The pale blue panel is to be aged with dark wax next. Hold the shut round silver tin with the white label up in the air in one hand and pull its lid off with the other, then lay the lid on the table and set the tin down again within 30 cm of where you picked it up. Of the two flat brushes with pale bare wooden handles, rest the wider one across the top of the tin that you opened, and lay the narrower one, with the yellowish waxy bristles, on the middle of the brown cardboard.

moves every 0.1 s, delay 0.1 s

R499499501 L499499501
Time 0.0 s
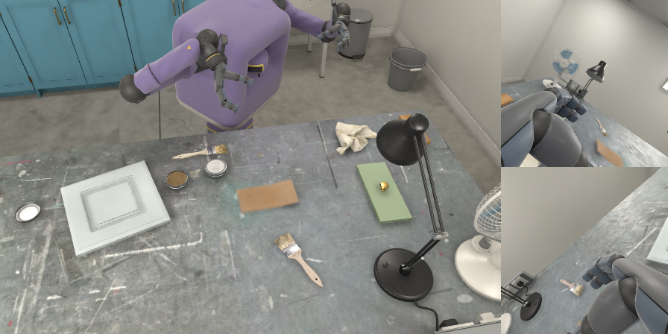C546 R492684505585541467451539422083t517489604i526592607m507592607e403695528 L575698606427524436435502576083t517511604i526408607m507408607e590742706

R498496501 L499496502
R498490502e497489503 L499490502e499491500
R498483503e495478505 L499482502e497483502
R497476502e492467508 L498476502e496477501
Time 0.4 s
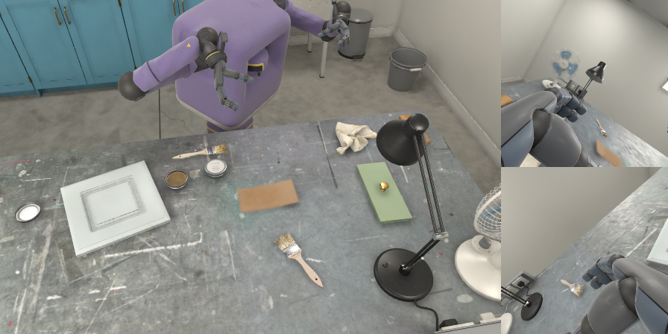C546 R492681505585541468452539422083t517489604i526592607m507592607e403692529 L575695606427524436435502576083t517511604i526408607m507408607e590740706

R498472502e492461510 L498473502e497475499
R499474501e493463509 L499474501e498475499
R500478501e495469506 L500478501e497478500
R500478501e496471505 L500478501e497479500
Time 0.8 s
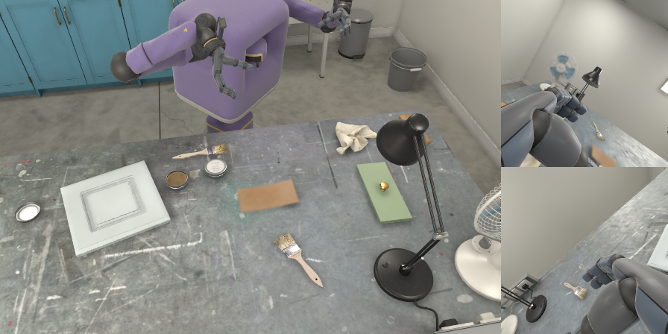C546 R491670505585541467451539422083t517489604i526592607m507592607e400677532 L574685606427524436435502576083t517511604i526408607m507408607e589730706

R499479501e497473504 L500479501e497480500
R499479501e497473504 L500479501e497480500
R500480501e498474503 L499480501e496480500
R500479501e498473503 L499480501e496480500
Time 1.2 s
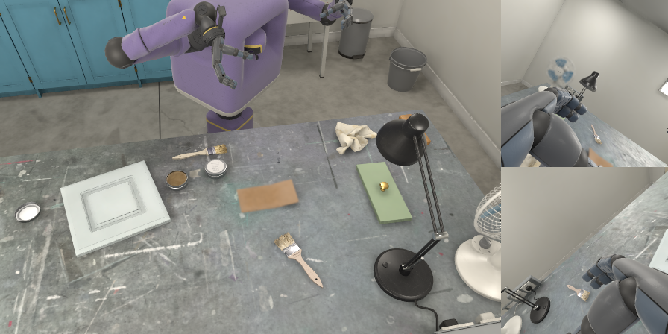C546 R492662505585541467451539422083t517489604i526592607m507592607e398665534 L575676606427524436435502576083t517511604i526408607m507408607e588720706

R500481501e498476502 L500482500e496481501
R500487501e499483500 L501487500e496485502
Re500492499
hold
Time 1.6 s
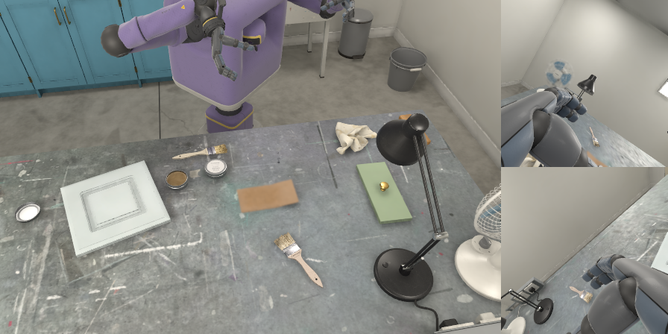C546 R492655505585541467451539422083t517489604i526592607m507592607e397656535 L575670606427524436435502576083t517511604i526408607m507408607e586712706

R499499501
L499498502
hold
hold
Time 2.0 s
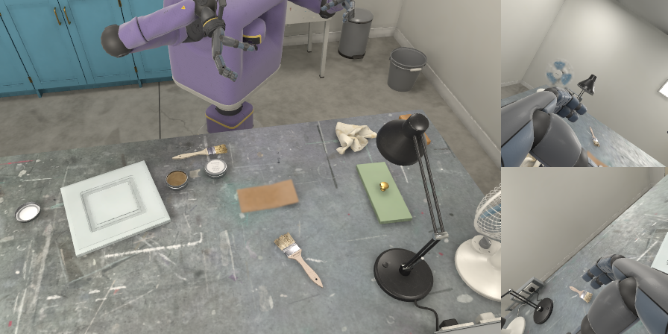C546 R492656505585541467451539422083t517489604i526592607m507592607e397656535 L575670606427524436435502576083t517511604i526408607m507408607e586712707

Rt500496498i500504498m500504498
Rt500489494i500512493m500512493
Rt499484490i500517489m500517489
Rt499484488i500517488m500516488
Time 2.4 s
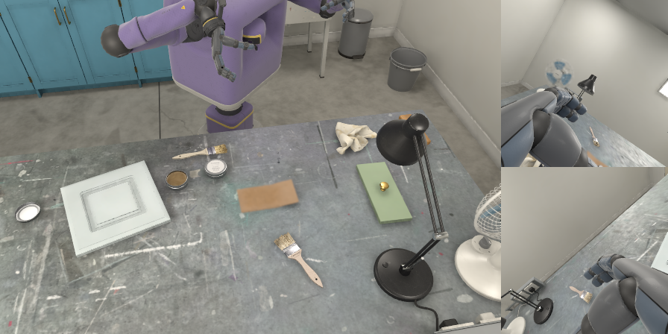C546 R492656505585541467451539422083t517482601i526599603m507599603e397656535 L575670606427524436435502576083t517511604i526408607m507408607e586712707

Ri500511491m500511491
hold
Rt501498497
Rt501499499
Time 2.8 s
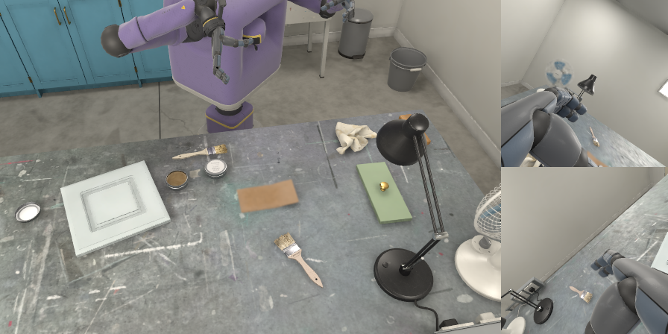C546 R492656505585541467451539422083t516469591i526613592m507613592e397656535 L575670606427524436435502576083t517511604i526408607m507408607e586712707

R498502501500500501500t501503503i500493506m500493506
R495514502501499505500t500510509i500488509m500488509
R492526503502499509500t500510509i500488509m500488509
R491530503503499510500t500509507i500495504m500495504
R491529502502499510500t500505503i500495503m500495503e503524493
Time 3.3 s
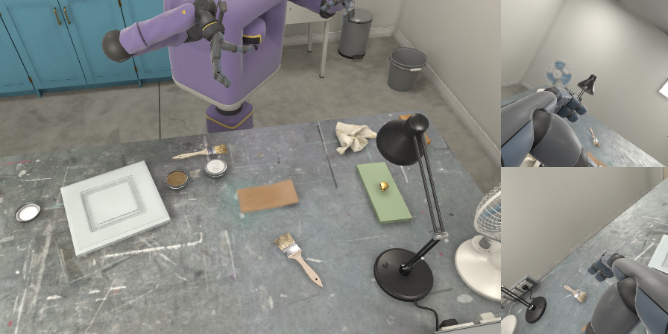C546 R491660505583546469450537422083t517474596i526605598m507605598e398661533 L575670606427524436435502576083t517511604i526408607m507408607e586712707

R492527503502498510500t500505502i500499501m500499501e496508501
R491532503503498511500t501503501i500497502m500497502e490491509
R487542504504499514500e489485511
R486549504504498517500e494488507
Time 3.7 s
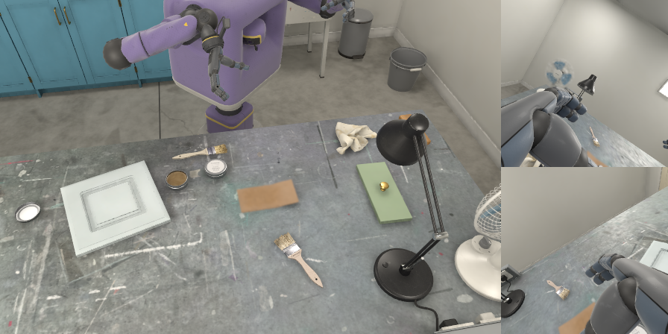C546 R487676506575561473446532422083t517483601i526600602m507600602e396664533 L575670606427524436435502576083t517511604i526408607m507408607e586712707

R486550504504498517500
R487551503504498517500t499500500
R487550503504498517500
R487550504505498517500
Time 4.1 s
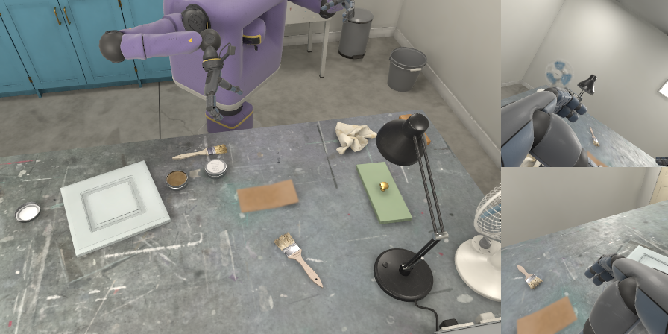C546 R481699507557579479441522422083t518483601i526598603m507598603e395661535 L575670606427524436435502576083t517511604i526408607m507408607e586712707

R487551504505498517500
R487551503504498517500
R487551503504497517500
R488550503504498517500
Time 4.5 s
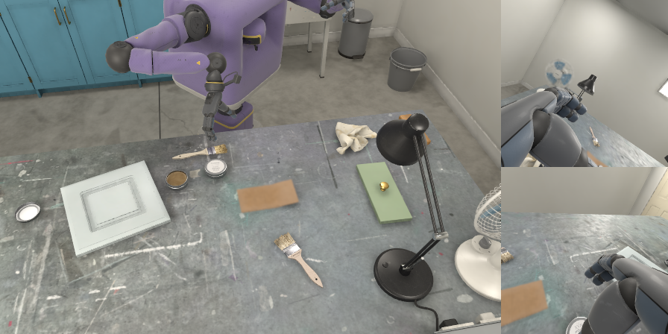C546 R475722508536592487439512421083t517483601i526598603m507598603e400669530 L575670606427524436435502576083t517511604i526408607m507408607e586712707

R488549504504498517500
R489546504503498515500
R490540503503498513500
R492533503503499511500
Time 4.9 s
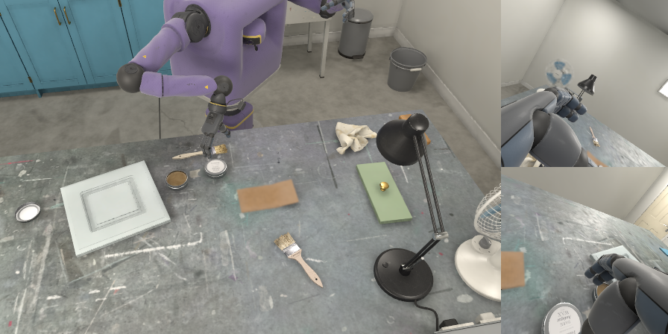C546 R470744510512599493440502420083t517483601i526598603m507598603e404686527 L575670606427524436435502576083t517511604i526408607m507408607e586712707

R493526502502499509500
R495517502501499506500
R498507501
R499500501500500501500
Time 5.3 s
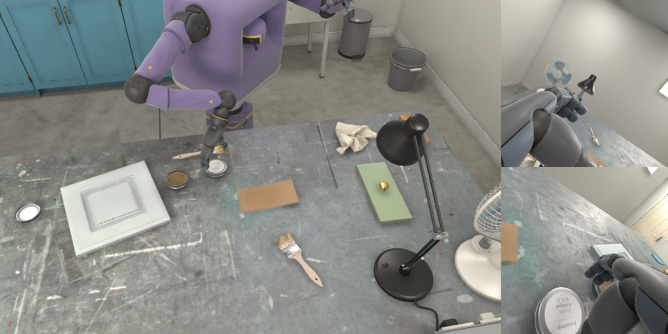C546 R466756510499600497442497419083t517483601i526598603m507598603e407696528 L575670606427524436435502576083t517511604i526408607m507408607e586712707

hold
hold
R500509500
R500518499
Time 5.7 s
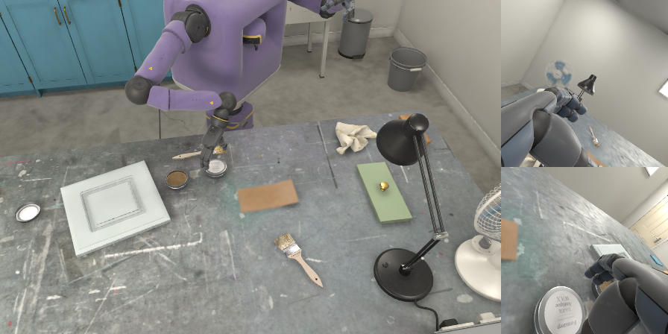C546 R466757510497600497442496419083t517483601i526598603m507598603e408696528 L575670606427524436435502576083t517511604i526408607m507408607e586712707

R500521499
R500518499499500499500
R500514500
R500509500
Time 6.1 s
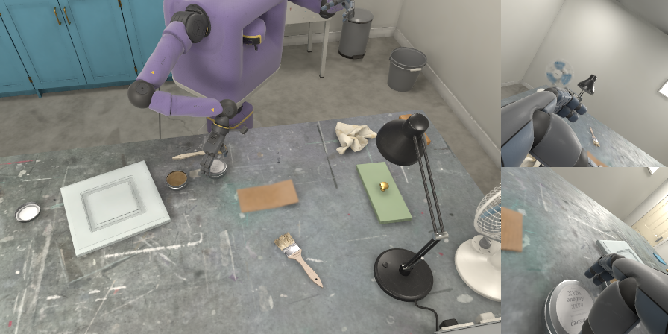C546 R467765509498600497442496419083t517483601i526598603m507598603e409701529 L575670606427524436435502576083t517511604i526408607m507408607e586712707

R500504501
hold
R499499501
hold
hold
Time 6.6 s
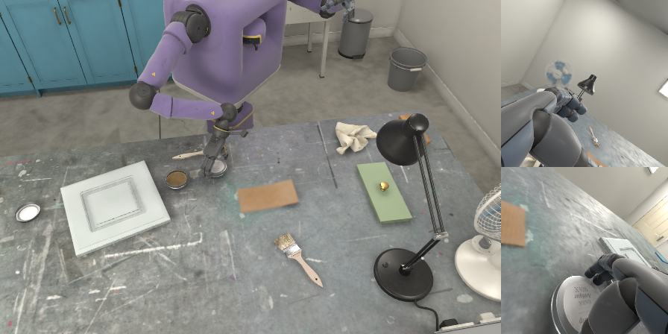C546 R467768509498600496442496419083t517483601i526598603m507598603e409703529 L575670606427524436435502576083t517511604i526408607m507408607e586712707

hold
R499498501
R499497501
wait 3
Lt500502499i500498499m500498499
Lt500507497i500493496m500493496
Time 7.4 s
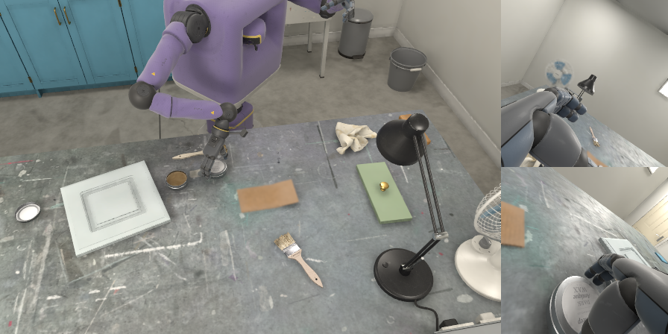C546 R466768509498600496442496419083t517483601i526598603m507598603e409703529 L575670606427524436435502576083t517511604i526408607m507408607e586712707

Lt499513493i500486491m500487492
Lt500516489i500485490m500486491
Lt498513490i500486490m500486490
Lt498508492i500490492m500490492
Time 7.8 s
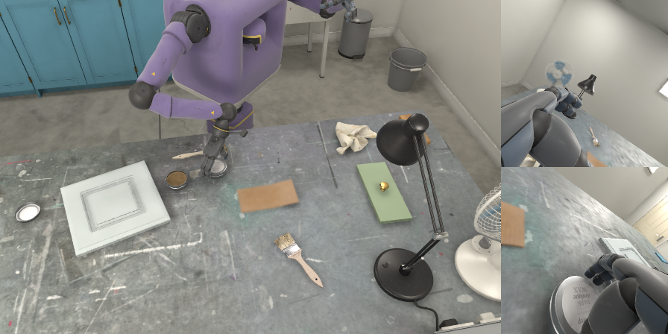C546 R467768509498600496442496419083t517483601i526598603m507598603e409703529 L575670606427524436435502576083t516525596i526394598m507394598e586712707

hold
Lt500502498i500498498m500498498
Lt502501499
Rt500511504i500488503m500488503 Lt502495505i500512509m500512509
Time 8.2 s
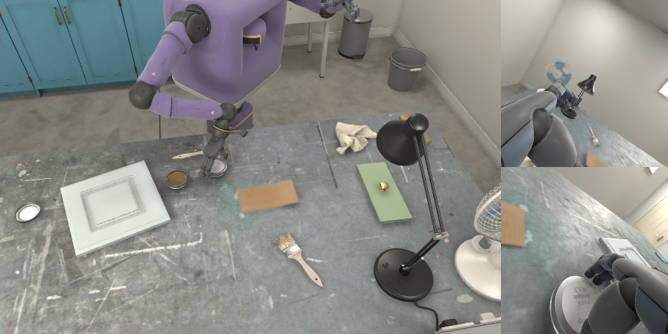C546 R467768509498600496442496419083t517483601i526598603m507598603e409703529 L575670606427524436435502576083t515530591i526387592m507387592e586712707

Rt500512504 Lt502490508
Ri500489503m500489503 Lt501490508i500512509m500512509
Ri500492501m500492501 Lt500492505i500505503m500505503
Rt500496499i500498500m500498500 Lt500496503i500505503m500505503
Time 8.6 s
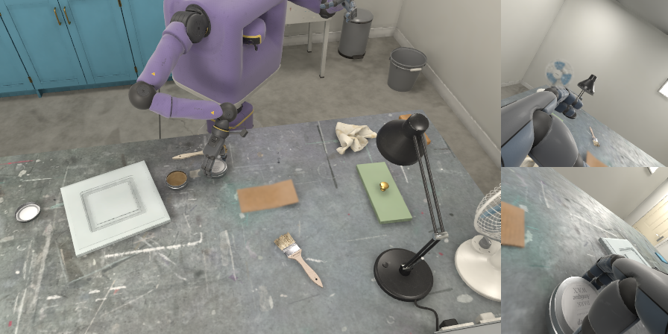C546 R467768509498600496442496419078t517494605i526587606m507587606e409703529 L575670606427524436435502576083t517522598i526399601m507399601e586712707

Rt500512502i500485501m500492501 Lt500496503i500504503m500504503
Rt501536501i500471498m500485501 Lt500497502i500500501m500499500
Rt503554494i500460493m500479500 Lt500494502i500510503m500505502
Rt503553493m500480499 Lt500502499i500502501m500502501
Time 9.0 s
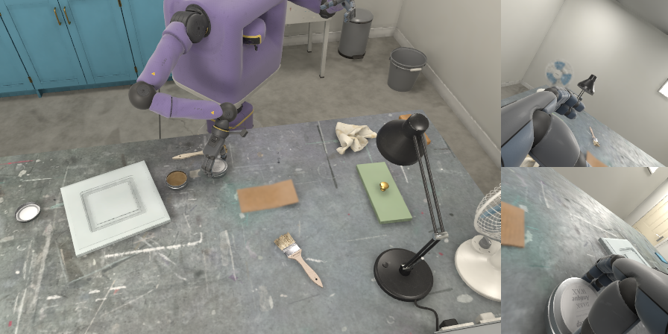C546 R466768509498600496442496419074t516494605i526583607m507583607e409703529 L575670606427524436435502576083t517517602i526402604m507402604e586712707

Rt504560492i500457488m500474497 Lt500499500
Rm500473496
hold
R499491502t504559492 L497506499497499501500
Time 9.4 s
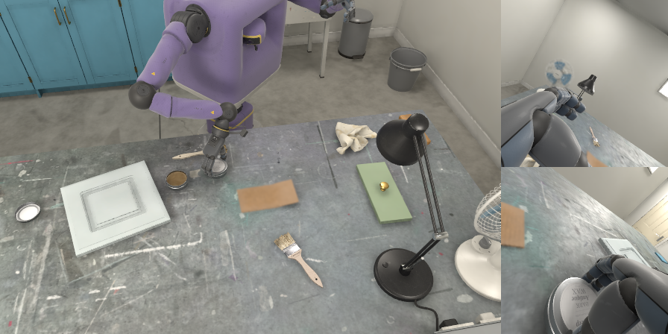C546 R467768509498600496442496419074t516494605i526583607m507583607e409702529 L575670606427524436435502576083t517515602i526405605m507405605e586712707

R500476502 L494517496493497502500
R505464505500500499500 L491529493490495504500
R512460511501498498500 L488537491487493505500
R519465516504495496500 L486542490485492506500
